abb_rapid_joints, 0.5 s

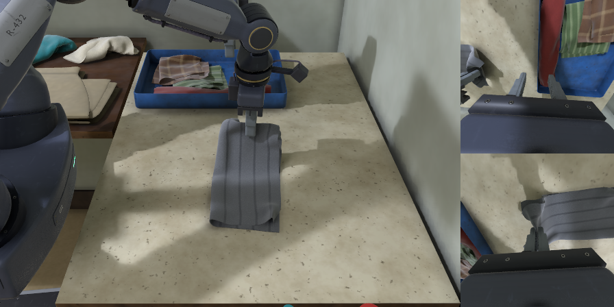R joints -55 75 -53 67 -136 -65 20, 533 94 81, 1 10 -99, -22 -97 -10, 4. L joints 8 30 -3 85 -15 61 -15, 517 316 161, 4 -9 -100, 18 98 -8, 46. Torso joints 487. Base. Camera 399 -711 611, 9 80 -59, 99 -11 0
T_ROB_R: MoveAbsJ [-55.1,75.4,-53.3,66.8,-136.2,-64.6,19.6], vmax, fine, tool0;
T_ROB_R: g_MoveTo 3.6;
T_ROB_L: MoveAbsJ [8.2,29.8,-3.1,84.5,-14.6,61.2,-14.9], vmax, fine, tool0;
T_ROB_L: g_MoveTo 45.6;
Set_torso [487.1];
Set_base [0.0,0.0,0.0];

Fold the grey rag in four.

T_ROB_R: MoveAbsJ [-54.4,68.1,-52.3,76.1,-133.9,-59.9,11.3], vmax, fine, tool0;
T_ROB_R: g_MoveTo 4.6;
